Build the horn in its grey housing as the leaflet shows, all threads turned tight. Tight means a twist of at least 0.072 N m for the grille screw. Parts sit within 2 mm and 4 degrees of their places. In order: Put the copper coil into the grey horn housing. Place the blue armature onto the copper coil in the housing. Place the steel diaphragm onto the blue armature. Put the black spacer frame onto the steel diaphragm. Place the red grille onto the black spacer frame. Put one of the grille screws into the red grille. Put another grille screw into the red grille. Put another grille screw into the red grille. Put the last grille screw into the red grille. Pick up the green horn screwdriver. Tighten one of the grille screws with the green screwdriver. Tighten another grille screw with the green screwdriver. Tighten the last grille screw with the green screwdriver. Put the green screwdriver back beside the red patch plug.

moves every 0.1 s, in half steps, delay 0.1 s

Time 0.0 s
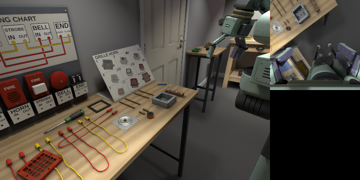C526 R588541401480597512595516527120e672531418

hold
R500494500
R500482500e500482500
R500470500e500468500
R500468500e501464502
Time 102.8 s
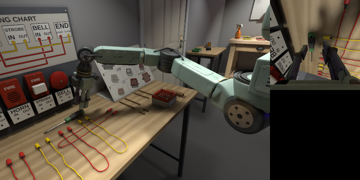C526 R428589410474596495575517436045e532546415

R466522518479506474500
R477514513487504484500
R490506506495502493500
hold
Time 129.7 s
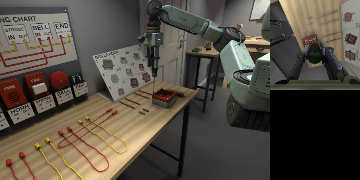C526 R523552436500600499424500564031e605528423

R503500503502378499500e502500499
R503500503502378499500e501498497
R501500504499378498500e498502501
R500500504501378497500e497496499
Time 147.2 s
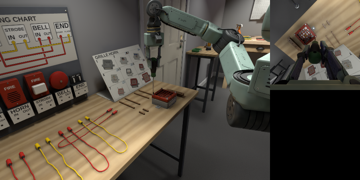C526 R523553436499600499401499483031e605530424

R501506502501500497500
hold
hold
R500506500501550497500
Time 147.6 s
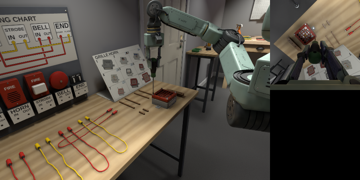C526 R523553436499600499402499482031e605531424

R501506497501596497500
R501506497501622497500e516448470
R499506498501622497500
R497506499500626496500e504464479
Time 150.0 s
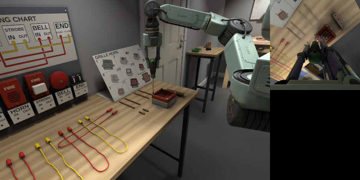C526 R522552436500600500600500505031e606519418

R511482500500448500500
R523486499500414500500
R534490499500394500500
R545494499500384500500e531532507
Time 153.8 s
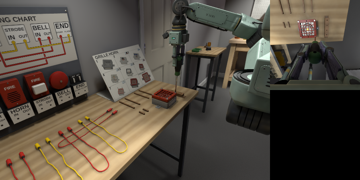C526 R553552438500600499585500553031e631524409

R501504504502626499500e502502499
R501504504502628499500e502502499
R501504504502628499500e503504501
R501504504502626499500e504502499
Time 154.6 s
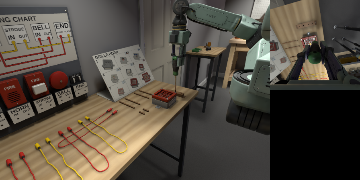C526 R554552439500600499555499416031e632525409

R497496499502408499500e494516513
R497498499500384500500e496516512
R497500499500380500500e500506504
R499500496500380500500e502500499
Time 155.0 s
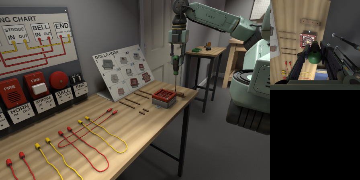C526 R553552439500600500593500464031e631527411

R499500496500380500500e501504502
R499500496500380500500e502500499
R501500497500378500500e501498497
R501498497500378500500e502502499
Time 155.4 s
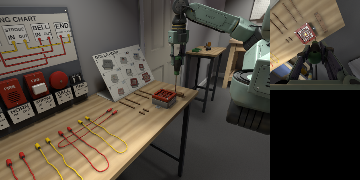C526 R553552438500600500588500547031e631527411

R501498497500380500500e501504502
R501500497500378500500e502500499
R501500497500380500500e503492492
R503500497500378500500e503498497
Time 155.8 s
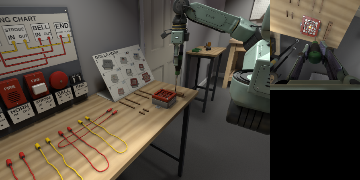C526 R553552438500600500524500597031e631527411

R504500499500376500500e502500499
R503500501500378500500e502498499
R503500501500376500500e500502500
R503498501500378500500e500500500
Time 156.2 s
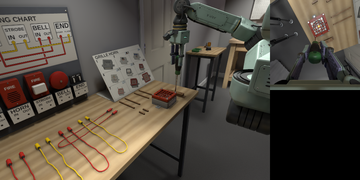C526 R554552438500600500441500581031e632527411

R503500501500378500500e501498497
R503498501500378500500e501502502
R503500501500376500500e500500500
R501500504500378500500e500492496
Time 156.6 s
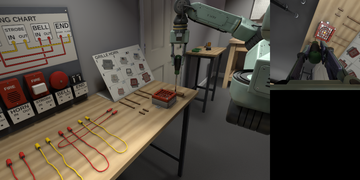C526 R554552438500600500400500508031e632528411

R501500504502388499500e498502501
R501504502502428499500
R500508500500470500500
hold
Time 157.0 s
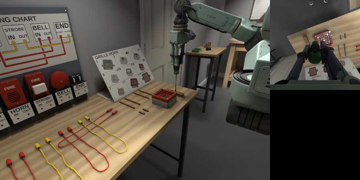C526 R554552438500600500415500447031e632529411

R500504500
hold
hold
R500504500500548500500e506474483
R499504498500596500500e507464475
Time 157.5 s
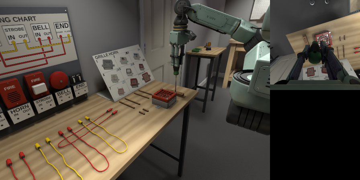C526 R554553438500600500415500448031e632528410

R499504496500620500500e505480485
R497504497499624498500e500496496
R497504499500624500500e499498498
R497504499500620500500e500500500
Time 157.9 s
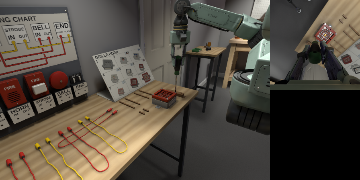C526 R554553438500600500404500527031e633525408

R497504499500624500500e501502502
R496504500500622500500e499502503
R496504500500624500500e499502503
R496504501500620500500e499504503
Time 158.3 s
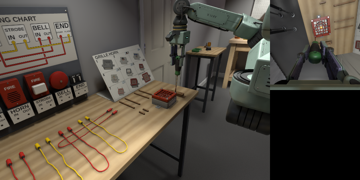C526 R554553438500600500458500591031e632524408

R496504501500622500500e499504503
R497504503500624500500e500500500
R497504503500622500500e502500499
R499504503501622502500e502502499
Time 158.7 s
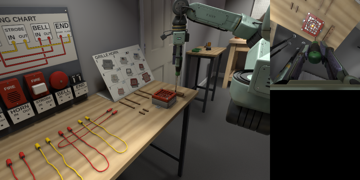C526 R553553438500600500541500591031e632524409

R499504503502624499500e501504502
R500504504500624500500e503504501
R500504504500620500500e503502501
R501504504500622500500e502500499
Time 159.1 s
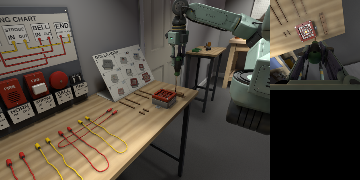C526 R553553438500600499598500519031e632524409

R501504504502624499500e502502499
R501504504502622499500e502502499
R501504504502622499500e504502499
R503504503500616500500e503504501
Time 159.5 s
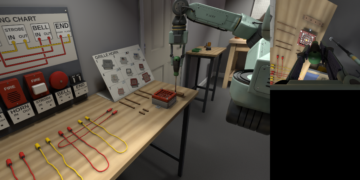C526 R553553439500600500584500446031e632524409

R503500501500574500500e501506502
R501496502502524499500
R498494501502458499500e496506506
R498494501502410499500e495516515
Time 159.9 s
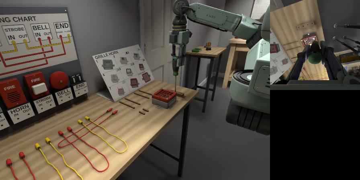C526 R553552439500600500557500418031e631525410

R497498499500384500500e496516512
R497500499500378500500e500506504
R499500496500378500500e500500500
R499500496500378500500e501502502
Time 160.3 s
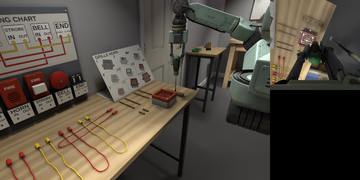C526 R553552439500600500599500484031e631527411

R499500496500378500500e502500499
R499500498500378500500e501498497
R501500497500378500500e502502499
R501500497500378500500e503504501
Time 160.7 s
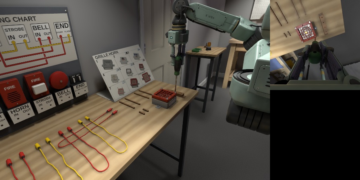C526 R553552438500600500576500565031e631527411

R501500497500380500500e503498497
R503500497500378500500e502502499
R504500499500376500500e502502499
R502498499500378500500e503496497
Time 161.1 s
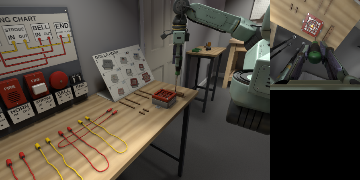C526 R553552438500600500502500600031e632528411

R504500499500378500500e502492495
R504500499500378500500e502500499
R503500501500380500500e499506503
R501500504500378500500e498500501
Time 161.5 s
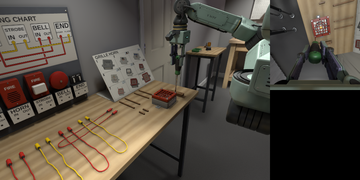C526 R554552437500600500426500567031e632528411

R501498502500378500500e500500500
R503498501500378500500e501496497
R503500501500378500500e500500500
R501500504502388499500e499502503
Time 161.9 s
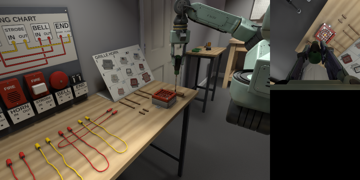C526 R554552438500600500401500488031e632528411

R499504503502426499500
R500508500500468500500
R500508500
hold
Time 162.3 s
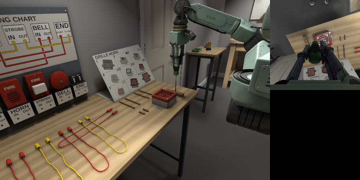C526 R554553438500600500416500446031e632529412

hold
R500504500500548500500e505474481
R499504498500596500500e507466474
R499504498500622500500e504478483
